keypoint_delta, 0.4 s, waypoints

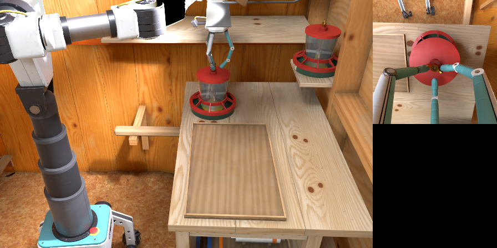R 99 643 1330, 0 100 0, 53 0 85, 28, tips 0 -20 200, 18 11 199, -18 10 200. Base. Camera 840, -1 57 82, 100 2 0

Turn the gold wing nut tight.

R495500491472500541526500461t500500500i500500500m500500500 B500500500
